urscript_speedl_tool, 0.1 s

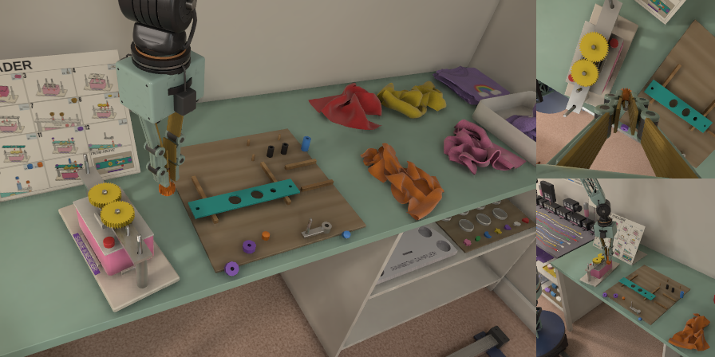R -114 580 646, 2 100 3, 59 -3 80, 12. Base. Camera 780, 10 66 75, 99 -14 0

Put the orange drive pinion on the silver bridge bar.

speedl(in_tool([-0.044, -0.208, -0.034, -0.02, 0.01, 0.65]), a=5)
rq_move(255)
set_base([0.000, 0.000, 0.00])
